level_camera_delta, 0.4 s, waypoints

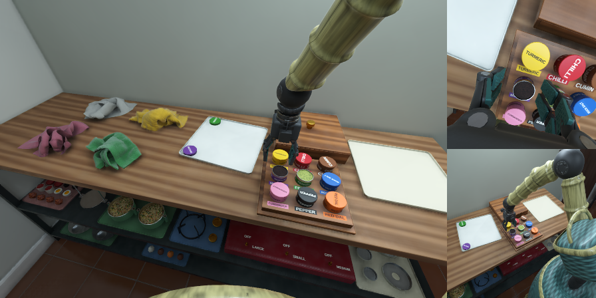R 187 459 491, 1 100 -1, 97 -1 -23, 71. Base. Head 1 41. Camera 1381, 0 66 75, 100 0 0

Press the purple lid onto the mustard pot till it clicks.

R360518555500500501500
